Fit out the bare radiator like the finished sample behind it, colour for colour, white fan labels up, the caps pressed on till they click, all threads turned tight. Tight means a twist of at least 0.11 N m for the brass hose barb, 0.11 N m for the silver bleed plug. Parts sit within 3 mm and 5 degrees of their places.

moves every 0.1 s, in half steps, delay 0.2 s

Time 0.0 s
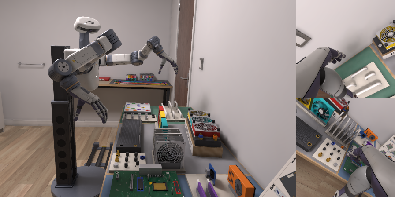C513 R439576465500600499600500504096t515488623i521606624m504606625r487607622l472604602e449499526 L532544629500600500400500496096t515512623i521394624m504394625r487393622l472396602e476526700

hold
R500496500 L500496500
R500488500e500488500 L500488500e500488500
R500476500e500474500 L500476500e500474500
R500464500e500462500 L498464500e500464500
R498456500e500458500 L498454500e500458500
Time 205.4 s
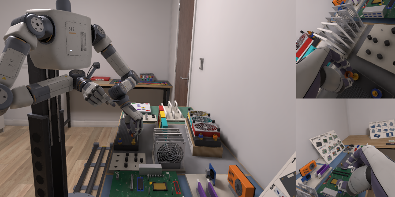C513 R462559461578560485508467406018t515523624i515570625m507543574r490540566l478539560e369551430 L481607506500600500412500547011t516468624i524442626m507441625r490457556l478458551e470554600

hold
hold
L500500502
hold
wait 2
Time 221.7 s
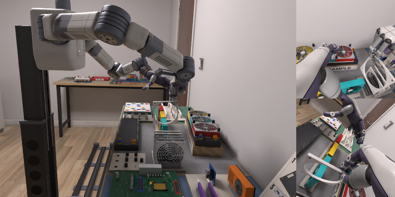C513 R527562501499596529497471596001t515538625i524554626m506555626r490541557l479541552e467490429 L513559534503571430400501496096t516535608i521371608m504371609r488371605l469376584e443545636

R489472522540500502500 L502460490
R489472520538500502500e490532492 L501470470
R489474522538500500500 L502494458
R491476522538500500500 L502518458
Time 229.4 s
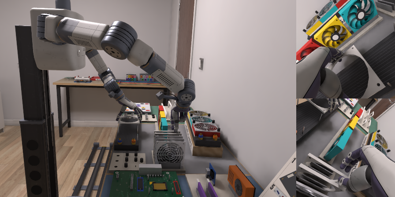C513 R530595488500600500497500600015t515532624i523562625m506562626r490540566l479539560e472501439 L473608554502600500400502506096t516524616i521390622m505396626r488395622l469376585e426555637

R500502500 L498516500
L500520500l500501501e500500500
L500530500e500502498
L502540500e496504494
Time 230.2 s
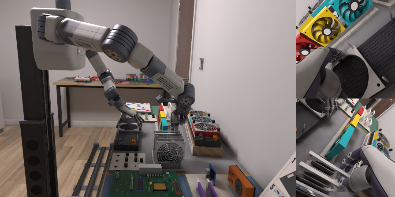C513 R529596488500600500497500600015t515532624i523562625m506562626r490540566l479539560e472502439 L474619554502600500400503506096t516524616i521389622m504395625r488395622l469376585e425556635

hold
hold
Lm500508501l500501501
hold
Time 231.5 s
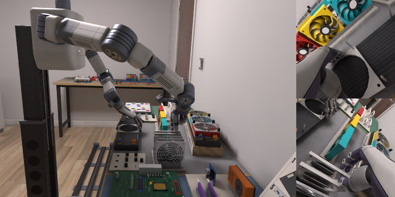C513 R529596488500600500497500600015t515532624i523562625m506562626r490540566l479539560e472501439 L474621554503600500400503506096t516524616i521389622m504394625r488395622l469376585e424557635

Rt500504500i500495500m500494499 Lt499504497i500497498m500497498r500496498l499498498
Rt500504500i500495500m500495500 Lt498506496i500493495m500491495r500492496
Rt500499500i500494500m499500500 Lt500510490i499482485m500478484r500479485l500499498
Rt501506498i499498499m499498498 Lt500508492i499481481m500481486
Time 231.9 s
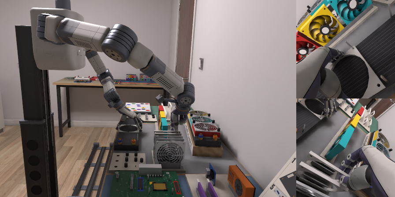C513 R529596488500600500497500600004t515536625i524555626m507555626r490540566l479539560e472501439 L474621554502600500400502506096t515528614i522387621m504391624r487391621l469375584e424557635

Rt501513495i498496497m499495496r500500497l501500498 Li500490488
Rt502519493i498494496m500493496 Lt500500501i500498497r500495496l500500501
Rr500500497l501500497 Li500502503l500501502
R500492502i499492497r500500497 L500492500t500499501l500501501
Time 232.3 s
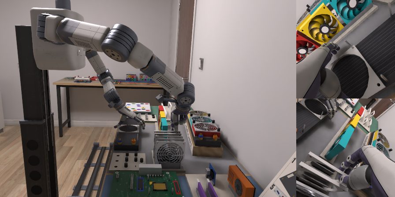C513 R529596488500600500497500600002t515537624i523554625m506554625r490540564l479539559e472501439 L473621554502600500400502506096t515537605i521369605m504371609r487372606l469375583e424557635

R500472502t502516495r500500497l501500497 L500468500
R500450500r500500497 L502442500498500500500
R500432500 L506418496494500500500l500500501e517482515
R496422502504500500500m499492497r500501497l500500498 L512406491488498501500l500499500e523478517
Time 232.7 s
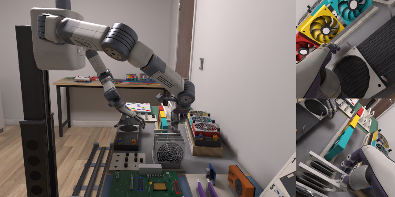C513 R530592488500600500497500600002t515537624i524554625m506554625r490540561l480539555e472498437 L474617554502600499400502506096t515536607i521371608m504370609r487370605l469376584e425556636

R487418513514500501500 L523406485478498501500
R477420523524500501500 L533408481470496501500
R469436529532500503500r499501499l500501499 L535410476468496501500
R465450533536500502500 L537408476466496501500e521480513
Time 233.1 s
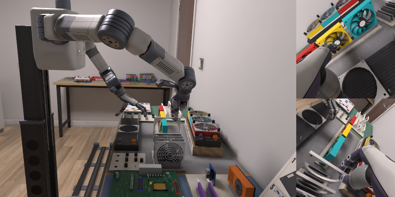C513 R528575490500600506497494600002t515537624i524555625m506554625r491540558l479539553e468489430 L477597551502599487400502505096t515536607i521371608m504370609r487370605l469376585e429551640

R465462533536500502500 L535412476466496501500e520478511
R465462535538500500500r500501499l500501499 L537412476466496499500e518480509
R463464536538500500500 L537412476466496499500
R463466536536500502500 L537412476466496501500
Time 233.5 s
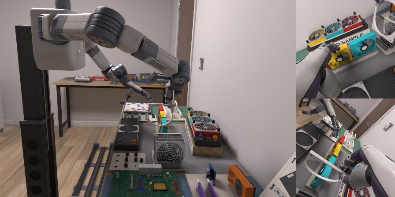C513 R520564498499595532497468595002t515537624i524555625m506554625r490541557l479540552e461493423 L485577545502593463400502501096t515536607i521371608m504370609r487370605l469376585e433547642

R465466535536500502500r500502499l500501499 L535412474466496501500
R466466537538500500500 L535420471466496499500
R465466535538500500500 L534440459468498499500
R469470531532500501500 L530468449474498501500e519514465
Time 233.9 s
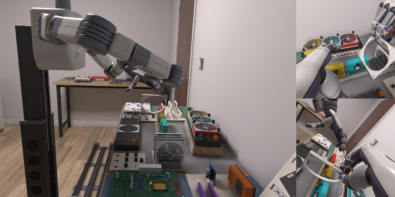C513 R513556507498583556497444583002t515537624i524555625m506554625r490543556l478541551e455499418 L493558539503581441400502497096t515536607i521371608m504370609r487370605l469376585e437545640

R483482519518500501500 L518504447484498501500e512520461
L506528460
R500500500 L501524478
hold
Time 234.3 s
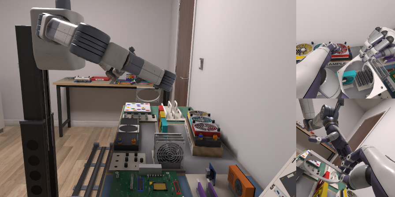C513 R508551513498571570498430571002t515537624i524555625m506554625r490543556l478542551e453503417 L498553528503571429400501496096t515536607i521371608m504370609r487370605l470376585e440549633

hold
hold
hold
L499514488494498502500t500496505i500505504m500505504r500505504l502505505
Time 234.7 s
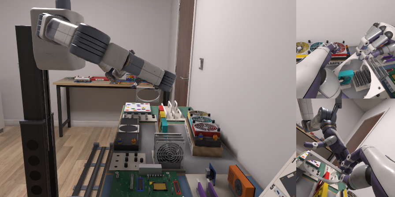C513 R507551513498571570498430571002t515537624i524555625m506554625r490543556l478542551e453503417 L498555527504571429400501496096t515536607i521371608m504370609r487370605l470376585e440550632

L499526474488496505500
L499532468490496504500t500496504i500504504m500505504r500505504l502505506
L501528470t500496503i500504504m500504504r500504504l500506505
L501518482i500505504m500504504r500504504l500505505
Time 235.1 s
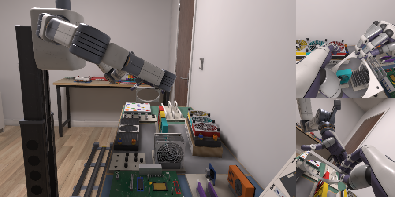C513 R508551513498571570498430571002t515537624i524555625m506554625r490543556l478542551e453503417 L498559523504567426400499494096t515532611i521376611m504375612r487375609l472383592e437554629

L500506492t500497501i500506504m500505503r500505504
Lt500497501i500506504m500505504r500506504l500505504
Li500505503m500505503r500506504l500505503
Li500505503m500504503r500505503l500504503
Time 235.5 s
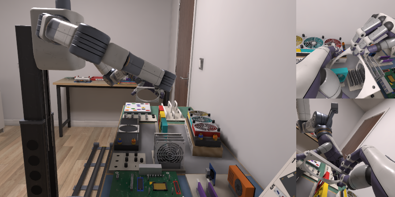C513 R508551513498571570498430571002t515537624i524555625m506554625r490543556l478542551e453503417 L498562520504566425400498494096t515528614i521382616m504380617r488380614l472388597e437555626

Lt500498501i501505503m500505503r500505503l500504503
Lt500497503i501499500m500504503r500505503l500504503
Lt500496503m500505503r500505503l500505503
Lt500495503m500505503r500505503
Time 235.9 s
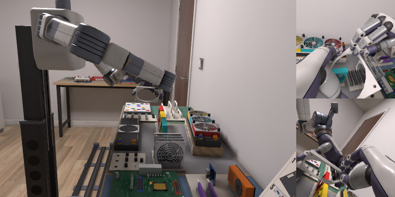C513 R507551513498571570498430571002t515538624i524555625m506555626r490543556l478542551e453503417 L498562520504566425400498494096t515525616i521387620m504386621r488387618l472394601e437555626

Lt500499500m500505503r500501500
Li500502501m500501500r500502500l500498499
Lt500495502i500504502r500502501
Rt501511496i498494498m500493497 Lt499490503i500506502m500501499r500501500
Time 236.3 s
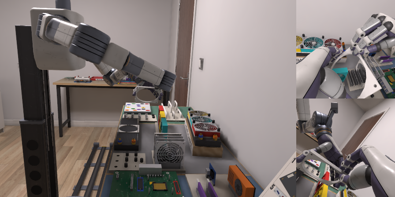C513 R508551513498571570498430571002t515538624i524555625m506555626r490543556l478542551e453503417 L498562520504566425400498494096t515522618i521384619m504390624r487390620l472398604e437555626

Rt500504499i499498499m500498499 Lt499489504i500506502m500503500r500502501
Rt500499500i500501500m500501500 Lm500504501r500504501
Rt500497500i501503500m499503500 Lt500493502m500505501
Rt501495500i500505500m500505500 Li499507503
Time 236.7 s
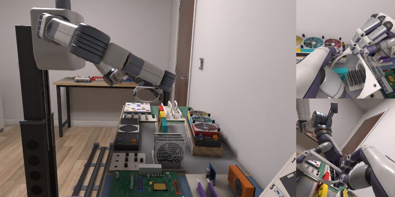C513 R508551513498571570498430571003t515537624i524555625m506555626r490543556l478542551e453503417 L498562520504566425400498494096t515519619i521386619m504389623r487389620l472396602e437555626

Rt501495500i500506500m500506500r500498504l500498504
Rt500498500l500499503
Ri500502500m500502499r500498507l501498505 Lt497495501i500508503r501505501
R500498498r500499504l501499503
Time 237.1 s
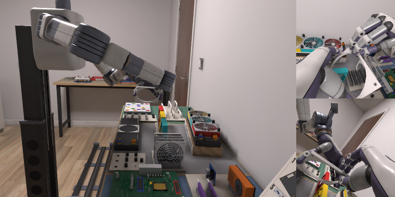C513 R507551513498571570498430571014t515532624i524561625m506561626r490542558l478540553e453503417 L498562520504566425400498494096t517518620i521385619m504389623r487389620l472396602e437555626

R499484484r500500504
R501470468r500500502l500500502 L498502500502500500500t496494501r501503501
R504474452492500500500r500500502 L484520501516502501500
R506488442482498499500r500500502l500500502 L470540501530502501500
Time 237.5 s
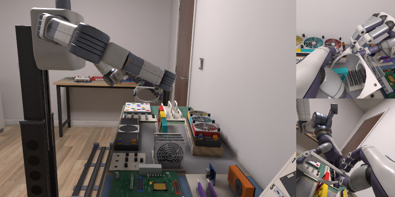C513 R508547509498571570498430571015t515532624i524562625m506562625r490541564l479539557e451501415 L498562520504567426400498494096t516518619i521386619m504390623r487389619l472396602e437555626

R506516446472500499500 L464552502536502500500
R506540458466500499500r500499501l501500502e504468498 L462552500536502500500e509504480
R508552464462500500500 L462552500536502500500e511504476
R511554466460500500500 L464554502536502500500t499495502i500507503m500505501r500505502e509506472
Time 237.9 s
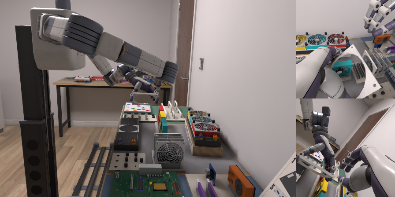C513 R508549499498581559497441581015t515532624i524562625m506562625r490541566l478539559e449495412 L492571521502580441400499495096t514518619i521386619m504390623r488389619l472396602e438556623

R509556466462500500500 L464554500536502500500e507508468
R508556464462500498500 L462554500538502500500e506508464
R506556464462500498500 L462552500538502500500e504508462
R507558466462500498500 L464554500536502500500e502510460
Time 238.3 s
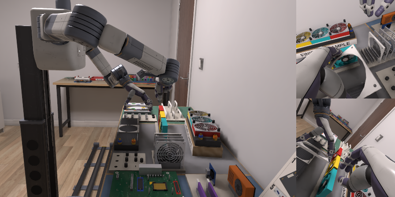C513 R511561490499594534497466594015t515532624i524562625m506562625r490540566l479539560e452490414 L484583522501593464400500496096t515519619i521386620m504390623r487389620l472396602e439557616

R509570468462500500500 L464560500536502502500e500512458
R509580472466500499500 L464564500534502503500e498512458
R505578482480500499500 L474562499524500501500e493510470
R500568492492500500500 L486556499514500499500
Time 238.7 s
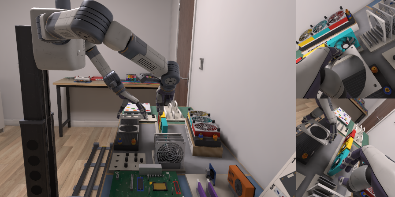C513 R513578481500600504496496600015t515532624i524562625m506562625r490540566l479539560e458488419 L475597523500600494400500497096t515519619i521386620m504390623r487389620l472396602e439560608

R498540498 L494536500
Lt498495501i500506502r501505502
R500498502500500498500 L500500500
hold
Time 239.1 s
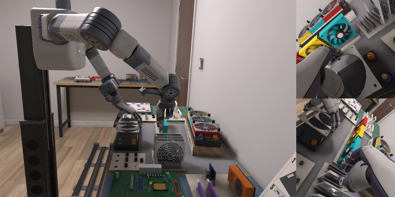C513 R512587480499600500496500600015t515532624i524562625m506562625r490540566l479539560e460492422 L473605523500600500400500497096t515519619i521386620m504390623r487389620l472396602e438561605

R500502500 L500502500500502500500r501506502
R500512500 L500510500504506500500
R500522500 L502518502508508502500
R500528502 L502518500506506502500
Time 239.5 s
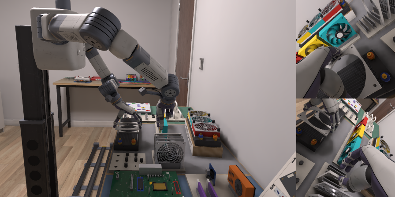C513 R512588480500600500496500600015t515532624i524562625m506562625r490540566l479539560e460493422 L473606523500600500400500498096t515519619i521387620m504390623r488390620l472396602e438561606

R498530502 L500516500
R498528500 L498512500500502500500
R498526500 L500512502
R500516502 L500518500
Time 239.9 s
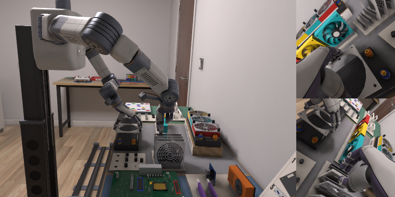C513 R512594480500600500496500600015t515532624i524562625m506562625r490540566l479539560e461497423 L473609523500600504400499502096t515519619i521387620m504390623r488390620l472396602e438561605

L500526500
L500534500
L500538500e496502498
L498536500e498502498
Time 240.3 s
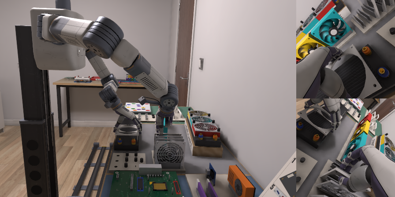C513 R512596480500600500496500600015t515532624i524562625m506562625r490540566l479539560e462498424 L473614523500600504400500502096t515519619i521387620m504390623r488390620l472396602e436562605

L500530500
L500518500
hold
hold
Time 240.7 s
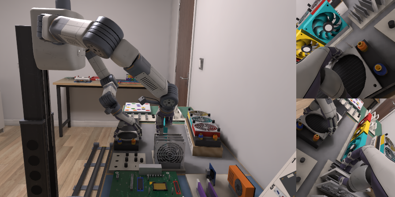C513 R512596480500600500496500600015t515532624i524562625m506562625r490540566l479539560e462498424 L473621523500600504400500502096t515520619i521387620m504389623r488390620l472396602e436562604

Rt500505500i500495500m500496500 Lt499496501i500504502m501504501r500505501
Lt500499500i500501500m500501500r500502501
Rt500505500i500495500m500496500 Lt500501499i500499499m500499499r500499499l500499499
Rt500504500i500494500m500496500 Lt501503499i500497498m500497498r500496498l500497498
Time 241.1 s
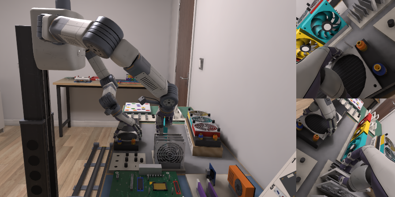C513 R512596480500600500496500600007t515536624i524558625m506559625r490540566l479539560e462498424 L473621523500600504400500502096t515521618i521387619m504389623r487390620l472396602e436562604

Rt500504500i500494500m500496500 Lt502505498i500495497m500495497r500495497l500496497
Rt500499499i499500499m500495500 Lt501512491i500485488m500486489r500484488l498482485
Rt500502499i499499499m501500500 Lt500511491i500488491m500488491r500487490
Rt501510497i499494498m500498499r500500499l500500499 Lt497508492i500492494m500489491
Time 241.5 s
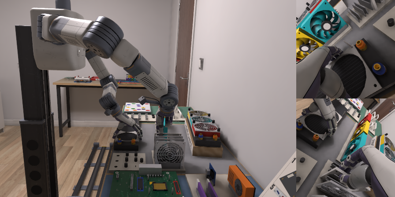C513 R512596480500600500496500600004t515536625i524555626m506555626r490540566l479539560e462498424 L473621523500600504400500502096t517527615i521379614m504382618r487382615l472391599e436563604

Rt501517495i499491498m499496497r500500497l500500497 Lt498505495r500495495
Rt502520493i498489496m499493496 Ll499496495
R500496500i497489496m499493496r500500497l501500497 L500496500
R500478500r500500497 L500472500l499496496
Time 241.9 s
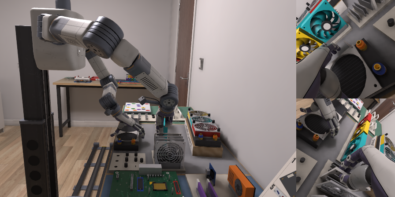C513 R512596480500600500496500600002t515538624i525554626m506555625r490540564l479539557e462498424 L473621523500600504400500502096t515535607i521371608m504371609r487371606l470380589e436563604

R500454500r500500497l501500498 L500444500
R500434500r500500497l500500498 L504420504494500500500l499497496e519486517
R496422500 L510408510488500501500e521482527
R489416514510500502500r500501497l500500498 L525404517478498499500l500499499e516480545
